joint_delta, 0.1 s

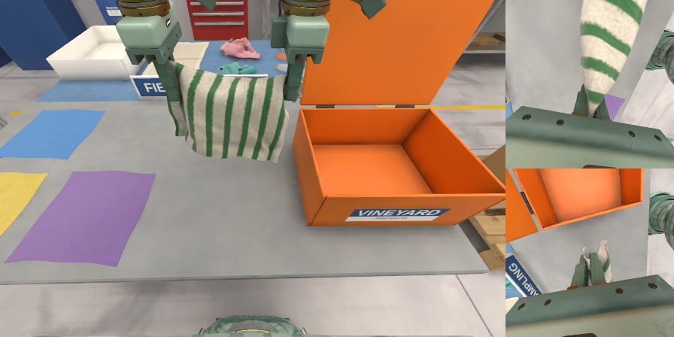R joints 133 18 -110 85 -89 103 118, 503 -71 269, 0 1 -100, -100 1 0, 7. L joints 124 31 -96 92 -109 119 110, 501 144 269, 0 -1 -100, -100 0 0, 8. Torso joints 290. Base. Head 0 52. Camera 161 0 469, 62 0 -78, 0 -100 0

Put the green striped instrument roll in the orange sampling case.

R500500500500500500500498 L500500500500500500500496 B500497500
